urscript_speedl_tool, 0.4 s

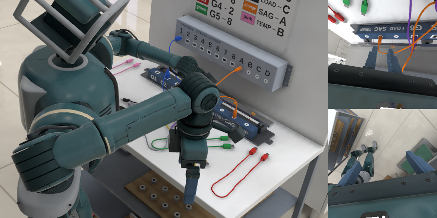R 105 679 749, 0 100 0, 5 0 -100, 110. L 276 952 1481, 63 74 25, -37 0 93, 25. Base. Camera 1090, 5 56 82, 100 -8 0

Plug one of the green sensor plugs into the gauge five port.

speedl(in_tool([0.000, 0.000, 0.000, 0.00, 0.00, 0.00]), a=5) # right
rq_move(0) # right
speedl(in_tool([0.084, 0.126, -0.131, -0.30, 0.59, -0.45]), a=5) # left
rq_move(140) # left
set_base([0.000, 0.000, 0.000])
